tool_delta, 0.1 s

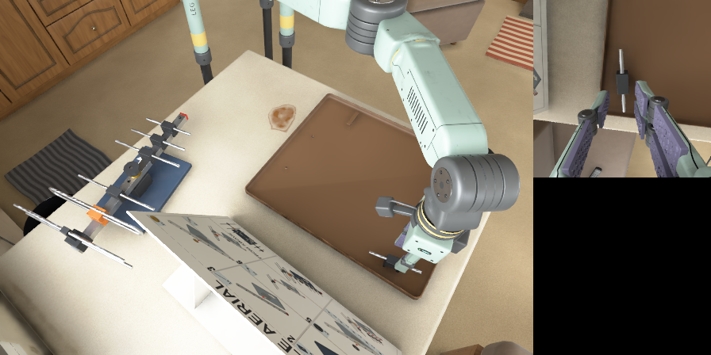R 226 588 205, 0 100 0, 47 0 88, 32. Base. Camera 671, -4 84 54, 100 4 0

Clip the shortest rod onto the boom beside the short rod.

R502499504500500499500 B500500500
